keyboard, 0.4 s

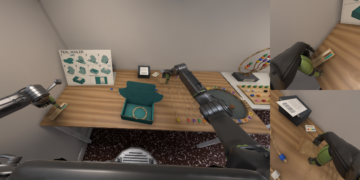R 262 546 571, 0 100 2, -7 -2 100, 54, tips 15 11 124, 23 79 125, 6 79 125, -9 41 57, -21 40 52. L -525 509 300, -1 100 2, 92 2 -39, 50, tips 15 -2 125, 15 -91 126, 6 -43 74, -10 -40 66, -21 -39 60. Base. Head 2 50. Camera 1417, 0 77 64, 100 0 0

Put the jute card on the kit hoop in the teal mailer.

R> d2 r43 s51 q7 x15 ring -1 2 -1 little -1 2 0
